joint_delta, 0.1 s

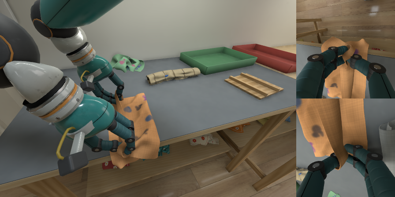R joints 94 1 -104 37 93 -81 -26, 529 -5 28, 6 -36 -93, 14 93 -35, 0, tips 0 -5 146, 12 5 148, -12 5 148. L joints 119 21 -142 112 -45 -7 141, 348 -10 28, 1 -43 -90, 10 90 -43, 0, tips 0 5 144, 12 -4 146, -12 -6 147. Torso joints 485. Base. Head -15 38. Camera 192 -22 274, 76 -21 -62, -26 -97 0

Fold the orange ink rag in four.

R500523512529502519500500t500493499i500506498m500506499 L515480495496517526509505t500509501i500491500m500493500 B500500500
